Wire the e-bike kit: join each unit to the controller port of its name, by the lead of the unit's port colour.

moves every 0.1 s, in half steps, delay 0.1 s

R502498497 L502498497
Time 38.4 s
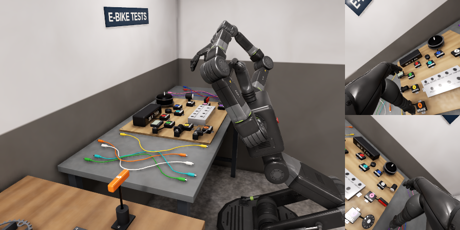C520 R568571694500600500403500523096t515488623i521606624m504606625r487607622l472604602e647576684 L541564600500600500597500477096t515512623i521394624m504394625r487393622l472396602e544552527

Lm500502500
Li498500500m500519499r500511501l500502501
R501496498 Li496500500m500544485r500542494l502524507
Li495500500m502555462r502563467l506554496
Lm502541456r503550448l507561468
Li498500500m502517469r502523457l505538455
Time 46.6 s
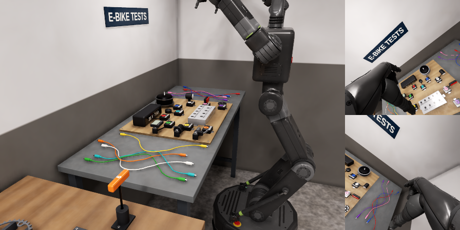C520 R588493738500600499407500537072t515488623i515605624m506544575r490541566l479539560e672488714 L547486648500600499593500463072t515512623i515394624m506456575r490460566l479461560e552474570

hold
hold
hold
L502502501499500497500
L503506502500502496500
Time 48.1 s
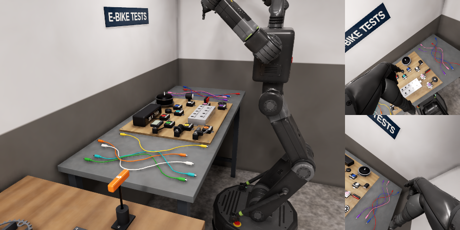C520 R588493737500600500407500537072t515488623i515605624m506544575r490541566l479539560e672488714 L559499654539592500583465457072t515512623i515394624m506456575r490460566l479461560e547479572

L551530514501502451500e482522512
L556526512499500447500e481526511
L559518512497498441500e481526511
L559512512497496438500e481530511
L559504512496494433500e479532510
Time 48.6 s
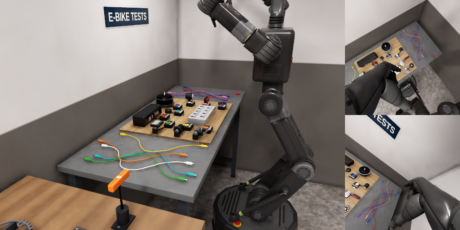C520 R587493737500600500407500537072t515488623i515605624m506544575r490541566l479539560e672488714 L576504658579561500556428459072t515512623i515394624m506456575r490460566l479461560e542485574

L558494509492494431500e478534512
L555482511490492427500e478536512
L547474511487488425500e478538512
L538464515483486420500e478540512
L528454516479486418500e479542510
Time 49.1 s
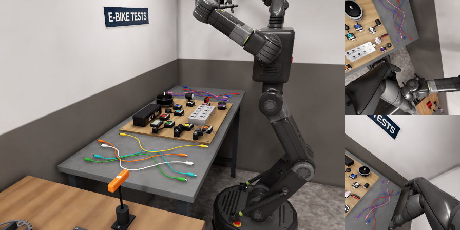C520 R587493737500600500407500537072t515488623i515605624m506544575r490541566l479539560e672488714 L588497661599510504511405470072t515512623i515394624m506456575r490460566l479461560e537494576

L515448521476486416500e480544513
L498446525471486412500e481548511
L482442529466484409500e481548511
L464444534461486409500e482550510
L446448539458486406500e482552510
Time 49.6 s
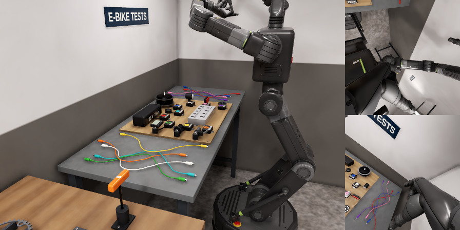C520 R587493737500600499407500537072t515488623i515605624m506544575r490541566l479539560e672488714 L586482669580445523445417491072t515512623i515394624m506456575r490460566l479461560e532504578

L429456544456490405500e484554511
L417468544455494404500e485556509
L417472540454502401500e487556509
L429464521459516397500e489558510
L449442494468536394500e492562509
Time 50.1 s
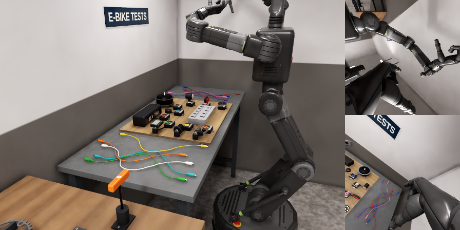C520 R587493737500600499407500537072t515488623i515605624m506544575r490541566l479539560e672488714 L566472681520417552402483512072t515512623i515394624m506456575r490460566l479461560e528517579

L459416460479552392500e492566509
L436404440480556390500e489572495
L384422447471546398500e482572472
L341466466455528414500e479564451
L324508482447518430500e480552439
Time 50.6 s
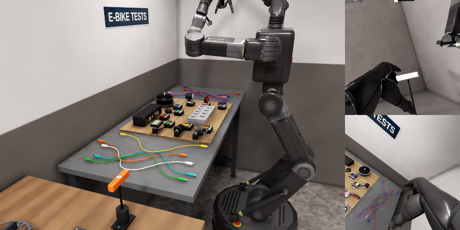C520 R588492737500600500407500537072t515488623i515605624m506544575r490541566l479539560e672488714 L542456673476437573434566536072t515512623i515394624m506456575r490460566l479461560e525533575

L334540484445514441500e482542431
L350556477446516444500e486538434
L369564463448518445500e489536429
L391572451451522447500e493540429
L410572440457524449500e494534432
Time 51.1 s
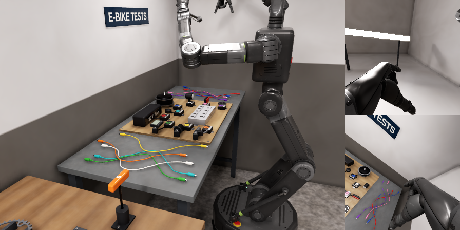C520 R587493737500600499407500537072t515488623i515605624m506544575r490541566l479539560e672489714 L507472668471489595478597504072t515512623i515394624m506456575r490460566l479461560e521543558

L424578430459526450500e498528432
L436584423458526451500
L444596417454524456500
L446616410447518461500
L441642400441508467500e512490396
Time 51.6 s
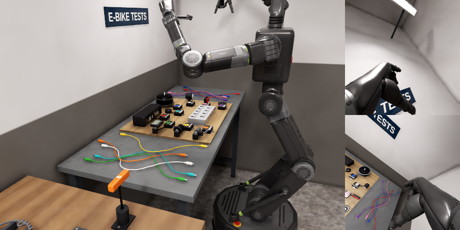C520 R587493737500600499407500537072t515488623i515605624m506544575r490541566l479539560e672489714 L492496651495532594514594469072t515512623i515394624m506456575r490460566l479461560e522549540

L436656390437500472500e519482389
L438656379441496474500e525478395
L444646369445494474500e528476404
L457634360450494475500e535480408
L468624353454492472500e539482413
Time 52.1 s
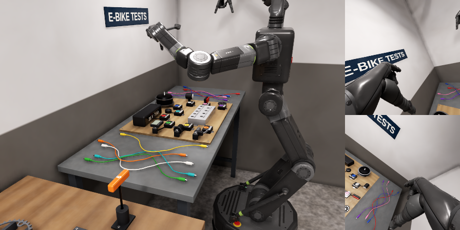C520 R587493737500600499407500537072t515488623i515605624m506544575r490541566l479539560e672489714 L478535621505572569534564431072t515512623i515394624m506456575r490460566l479461560e528545515

L479610351459492471500e542482420
L490598353465492470500e542480427
L502584356469494471500e542482434
L511572364473494471500e542484442
L517564370478494472500e541486448
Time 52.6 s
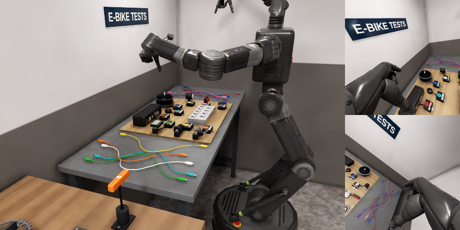C520 R587493737500600500407500537072t515488623i515605624m506544575r490541566l479539560e672489714 L477559585521586547551532420072t515512623i515394624m506456575r490460566l479461560e539541497

L522554381481494474500e539488454
L524546392483494475500e538492460
L527538403486494477500e535488463
L526532415490494479500
L526524426492496483500
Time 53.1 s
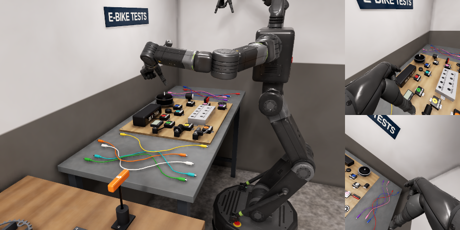C520 R587493737500600500407500537072t515488623i515605624m506544575r490541566l479539560e672489714 L483570559536585538560510420072t515512623i515394624m506456575r490460566l479461560e548538487

L526518438494496484500
L521516449494498487500
L517512463495498490500
L513508473497498493500
L508504484499498494500
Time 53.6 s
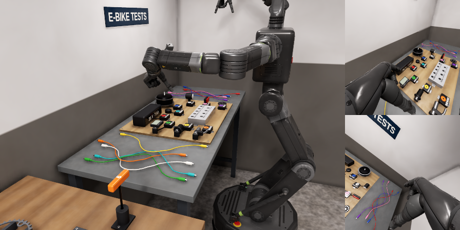C520 R587492737500600500407500537072t515488623i515605624m506544575r490541566l479539560e672489714 L489574547544582536562501422072t515512623i515394624m506456575r490460566l479461560e553538483

hold
hold
hold
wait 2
L499496502
hold
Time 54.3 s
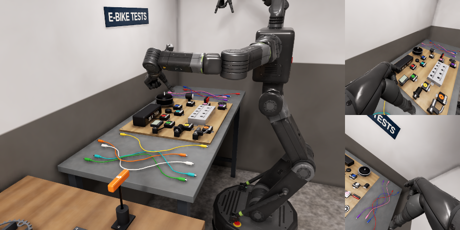C520 R587492737500600500407500537072t515488623i515605624m506544575r490541566l479539560e672489714 L489574546545582536562500422072t515512623i515394624m506456575r490460566l479461560e553538483

hold
hold
R494520494503504499500t500504501i500496501 Lt500496501i500504501
R488544485506508499500t500510501i500491501 Lt500490501i500509501
R477574476508514495500t500511501i500488501 Lt500489501i500512501
R472590470510518495500t500513500i500487500 Lt500487500i500513500
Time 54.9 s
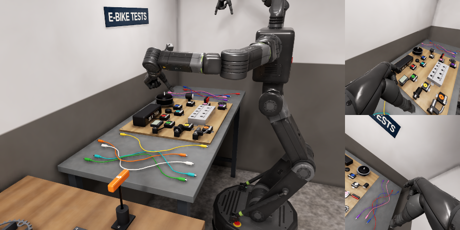C520 R586498735501600502408500540061t515495624i515598625m506544575r490541566l479539560e673491715 L489574546545582536562500422061t515505624i515402625m506456575r490460566l479461560e553538483

R466608464512520493500t500512500i500487500 Lt500488500i500513500
R464618460514522493500t500513500i500487500 Lt500488500i500513500
R462624459514524493500t500514500i500487500 Lt500486500i500513500
R460628458514524493500t500512500i500488500 Lt500488500i500513500
R460628458513524491500t500510500i500488500 Lt500490500i500512500
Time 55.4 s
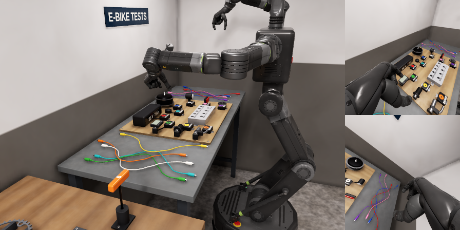C520 R578525726508599512417500556031t515515624i515577625m506544575r490541566l479539560e671489715 L489574546545582536562500422031t515486624i515423625m506456575r490460566l479461560e553538483

R462626459511524490500t500509500i500489500 L502498501t500491500i500511500
R462624459511524490500t500509500i500496500 Lt500491500i500504500
R462624459511524490500t500501500i500498500e370474502 Lt500495500
R464616463511522490500t501513497i502485496m500500498r500500498l500500499e363512524 Lt501487497i502515496m500500498r500500498l500500498
R468602468507520493500t500501500i500499500m500500499r500500499l501500500e376542534 Lt500499500i500502500m500500499r500500499l500500499
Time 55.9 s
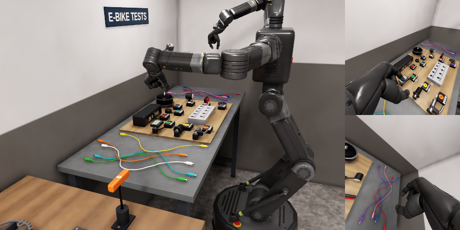C520 R569556716520596520430500571015t515525624i516567625m506544574r490541566l479539560e644480714 L489574546545582536562500422013t515473624i516433625m506456574r490460566l479461560e553538483

R476580478506516494500t500508498i500494498e400544526 Lt500491498i500507498
R485562483503512495500t502521493i503482493m500500498r500500498l500501498e424538518 Lt502477492i503518492m500500498r500500498l500500498
R494532491t500502500i500499500m500500501r500500501l500501500e459524509 Lt500497500i500502500m500500501r500500501l501500500
R499512497t500509498i500493498m500500499r500500499l500500499 Lt499510503i497490504l501500501
Rt499489503i497513503m500500502r500500502l500500501 Li497488504
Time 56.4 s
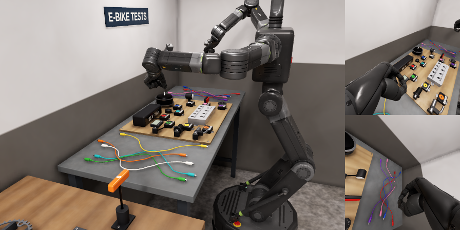C520 R564571712527594521438500578000t516539622i518554622m506544573r490540565l479540558e628488718 L489574546545582536562500422000t516461622i518445623m506456573r490460565l479461558e553538483

Ri498510503l500499501 Ll500500501
hold
hold
hold
L502498501
hold
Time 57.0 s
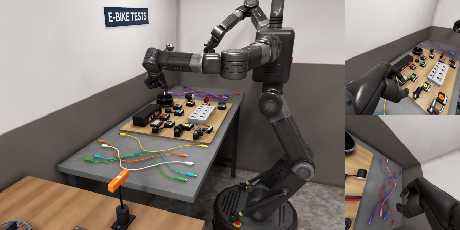C520 R564571712527594521438500578010t515529624i516564625m506544575r490540566l479539560e628488718 L489574546545582536562500422010t515471625i515436626m506456574r490460566l479461560e553538483

R505498503 L504498500
hold
hold
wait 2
B501505502
B503514505
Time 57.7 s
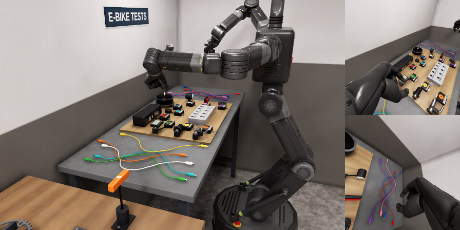C520 R565571712527594521437500578010t515529624i516564625m506544575r490540566l479539560e628488718 L489574546545582536562500422010t515471625i515436626m506456574r490460566l479461560e553538482

B505525509
R495496492 B507535513
R495494490503500499500 B508544517
R495496492 B510550519
B511555520
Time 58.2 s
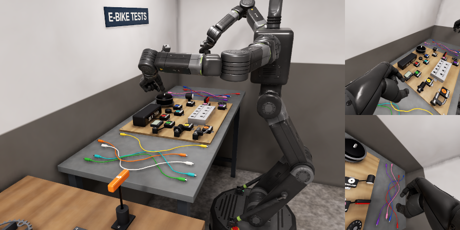C520 R551571695526594522434500575010t515529624i516564625m506544575r490540566l479539560e611488701 L483574526543582538566500425010t515471625i515436626m506456574r490460566l479461560e549538463

B511559522
B511561523
B511561523
B511559522
B510556521
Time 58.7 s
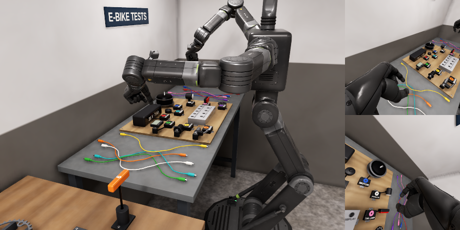C520 R527571662524594525428500570010t515529624i516564625m506544575r490540566l479539560e587488673 L473574488540582541572500430010t515471625i515436626m506456574r490460566l479461560e544538430

B509549519
B508542516
B507533512
B505524509
B503514505
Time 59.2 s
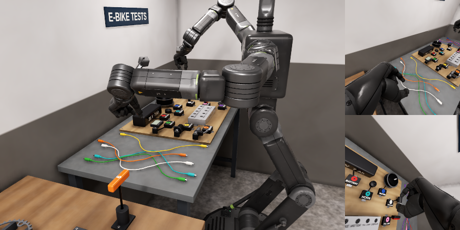C520 R512571637523594526424500566010t515529624i516564625m506544575r490540566l479539560e573488654 L467574459538582544576500435010t515471625i515436626m506456574r490460566l479461560e542538408

hold
hold
hold
hold
hold
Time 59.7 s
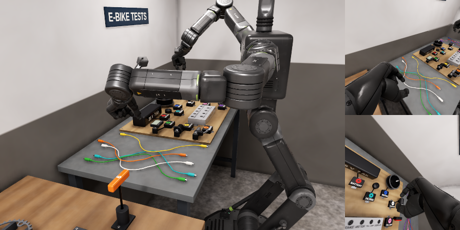C520 R511571635522594526424500565010t515529624i516564625m506544575r490540566l479539560e572488652 L467573458537582543576500435010t515471625i515436626m506456574r490460566l479461560e542538407

hold
hold
hold
hold
R518512521500508500500 L477496550500510500500
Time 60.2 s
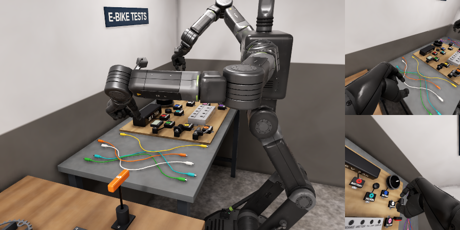C520 R510571634522594526424500565010t515529624i516564625m506544575r490540566l479539560e572488652 L467574457538582544576500435010t515471625i515436626m506456574r490460566l479461560e542538407

R536526537501516498500 L451496595500520500500
R553542558502526497500 L433496630500528500500
R562554573502534497500 L435496623499526502500
R576564585502540497500 L459496586499518502500
R586568591502542497500 L484496535
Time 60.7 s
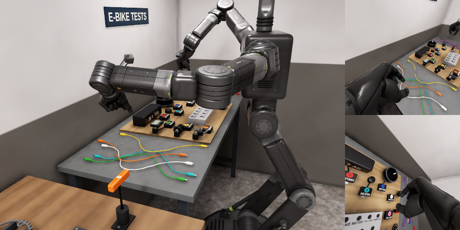C520 R521580646529593522438500578010t515529624i516564625m506544575r490540566l479539560e578494659 L455574479544582537564500423010t515471625i515436626m506456574r490460566l479461560e521541423

R592568593503544495500
R594566591505544496500
R590568593503546495500
R589570595503546495500
R588572600502546494500
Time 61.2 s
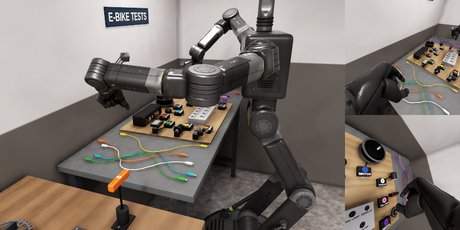C520 R543597668538592511470501595010t515529624i516564625m506544575r490540566l479539560e592509668 L455573481544582536563500422010t515471625i515436626m506456574r490460566l479461560e520541423

R589572598502544494500
R590570596502544494500
R593568596502544494500e535542508 L503498499
R590566596502544494500e525538506
R591564599502544494500e520542506
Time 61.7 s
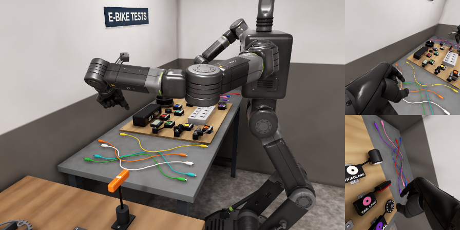C520 R565614691545589496507501600010t515529624i516564625m506544575r490540566l479539560e603521671 L455573481544582536563500422010t515471625i515436626m506456574r490460566l479461560e520541423

R591562599502544494500
R591558599500544496500
R585550593500542496500
R578540581499536497500e556626486
R562532559499528497500
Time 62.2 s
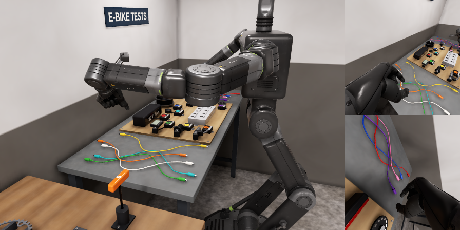C520 R586629714544587479543500590010t515529624i516564625m506544575r490540566l479539560e614545671 L454573481544582536563500422010t515471625i515436626m506456574r490460566l479461560e520541423

R541518543501518498500
R520508520
hold
hold
hold
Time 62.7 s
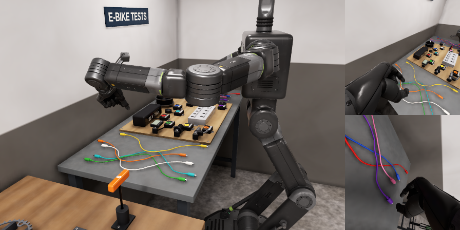C520 R593633721542587473553501585010t515529624i516564625m506544575r490540566l479539560e615551669 L454573481544582536563500422010t515471625i515436626m506456574r490460566l479461560e520541423

hold
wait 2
R499498497 L499500497
R499496494 L499500494
hold
hold
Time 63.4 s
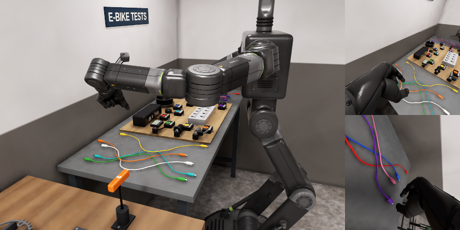C520 R593633720542587474552500585010t515529624i516564625m506544575r490540566l479539560e615551670 L454573481544582536563500422010t515471625i515436626m506456574r490460566l479461560e520541423

hold
R497508501495502492500
R497518501494502484500
R494528498490502479500
R493524500490502479500
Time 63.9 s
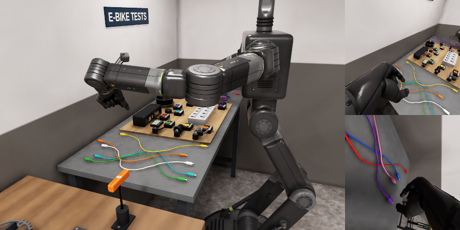C520 R593635720547583471553500585010t515529624i516564625m506544575r490540566l479539560e611561668 L454573481544582536563500422010t515471625i515436626m506456574r490460566l479461560e520541423

R494524498489502481500
R494524498491502480500
R496526500491502480500
R494526498490502482500
R497522498494502487500
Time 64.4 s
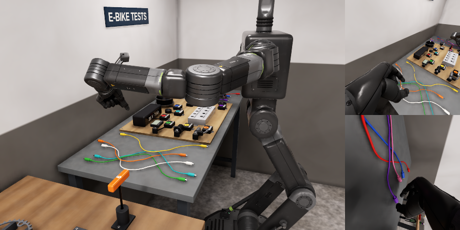C520 R592641720559571462555498584010t515529624i516564625m506544575r490540566l479539560e595573663 L454573481544582536563500422010t515471625i515436626m506456574r490460566l479461560e520541423

R499516497
R503508499
hold
hold
hold
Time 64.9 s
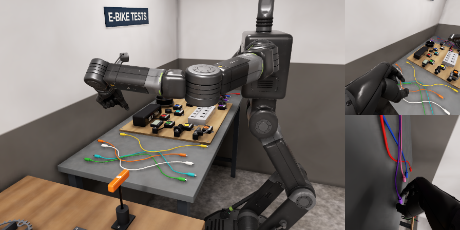C520 R592644720562568461555497583010t515529624i516564625m506544575r490540566l479539560e591575662 L454573481544582536563500422010t515471625i515436626m506456574r490460566l479461560e520541423

hold
hold
Rt500505500i500495500
hold
Ri501494500
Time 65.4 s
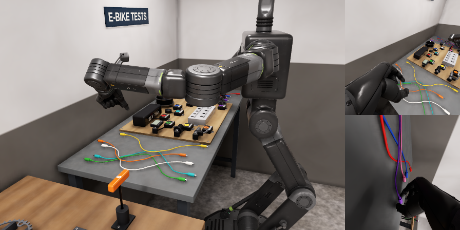C520 R592644720562568461555497583007t515531624i515562626m506544575r490540566l479539560e591575662 L454573481544582536563500422010t515471625i515436626m506456574r490460566l479461560e520541423

Rt500504500i501494500
Ri500499500
Rt500504499i500494498r500500499
Rt502516494i503482492m500500497r500500497l500501498
Rt503526488i505472486l501500497
